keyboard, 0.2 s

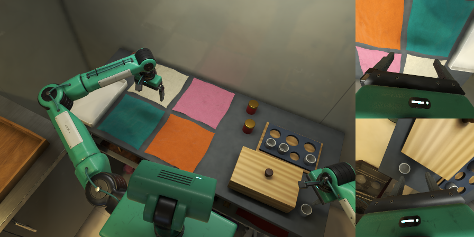R 502 1010 310, 0 100 1, -28 -1 96, 57. L -133 945 756, 0 100 0, -88 0 48, 110. Base. Camera 1132, -1 84 55, 100 1 0

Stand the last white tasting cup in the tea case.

R> d4 f15 s28
